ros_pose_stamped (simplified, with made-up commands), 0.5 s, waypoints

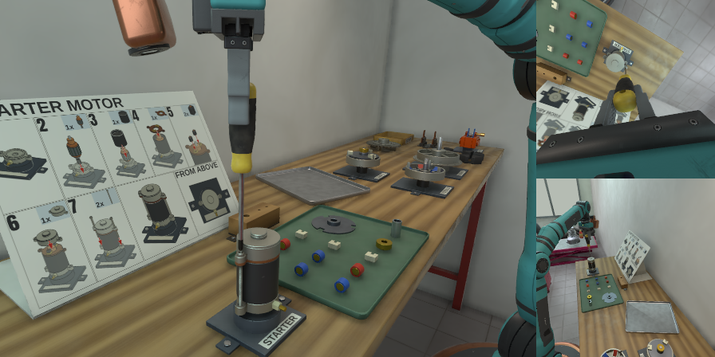R 561 458 291, 0 0 -100, -40 91 0, 30. Camera 387 825 339, 34 -90 -29, -93 -36 3
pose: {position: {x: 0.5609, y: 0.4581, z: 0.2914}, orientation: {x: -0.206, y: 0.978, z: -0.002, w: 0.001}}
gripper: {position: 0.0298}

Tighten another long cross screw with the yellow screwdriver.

pose: {position: {x: 0.5589, y: 0.4593, z: 0.2912}, orientation: {x: -0.557, y: 0.831, z: 0.001, w: -0.002}}
gripper: {position: 0.0228}
